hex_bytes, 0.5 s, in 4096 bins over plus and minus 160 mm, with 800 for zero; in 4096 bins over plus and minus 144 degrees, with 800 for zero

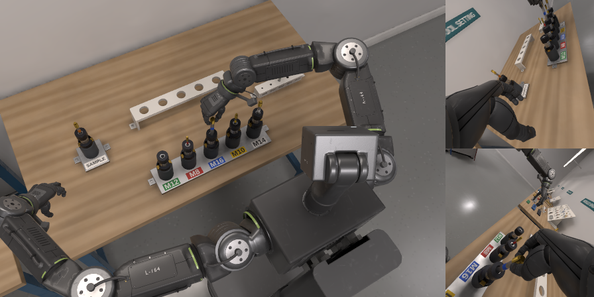R 19 1045 629, 0 100 0, -88 0 -48, 4, tips 13 28 104, 14 51 105, 6 38 54, -8 36 47, -18 35 43. L -426 1083 363, 0 100 0, -28 0 -96, 51, tips 13 -8 105, 20 -71 105, 5 -71 106, -8 -34 56, -18 -33 50. Base. Camera 1284, 4 89 45, 100 -5 0

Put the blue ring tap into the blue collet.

8028088F1800800800FFF8008008008008008008008008008008008008008008008008008008008008005D0800800800800800800800800800800800800800800800800800800
